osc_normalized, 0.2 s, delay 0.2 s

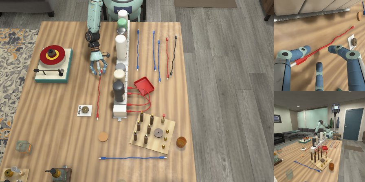R 656 -146 49, 65 14 -74, 55 -76 35, 49, tips 0 -32 147, 28 16 147, -28 16 147. Base. Camera 1625 114 1469, -50 0 -87, 0 100 0

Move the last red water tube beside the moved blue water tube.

[0.129, -0.006, -0.043, 0.000, 0.000, 0.000, 0.55, 0.000, 0.013, 0.007, 0.003, 0.000, 0.012, -0.003, 0.002, 0.012, 0.000, 0.000, 0.000]
